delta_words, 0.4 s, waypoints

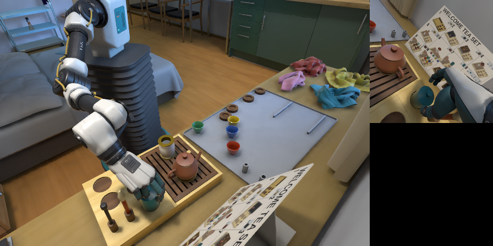R -126 515 336, 4 100 -1, 88 -4 -46, 61, tips 15 8 125, 23 85 125, 6 85 125, -10 40 65, -21 39 59. Base. Camera 631, -3 63 77, 100 4 0

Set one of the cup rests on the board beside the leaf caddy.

R right 3 up 20 away 4 ccw 1 open 1t500500500i500500500m500501500r500500501l500500501 B500500500
